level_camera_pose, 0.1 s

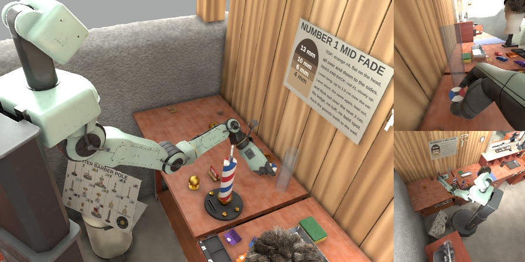R 377 1027 992, 65 74 15, 23 0 -97, 24, tips 19 26 149, 19 86 150, 8 53 77, -13 50 69. Base. Camera 1836, 3 64 77, 100 -5 0
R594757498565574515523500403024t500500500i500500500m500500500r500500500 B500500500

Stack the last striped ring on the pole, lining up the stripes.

R594756498565574515522500403009t501511498i501490498m500501499r500501499
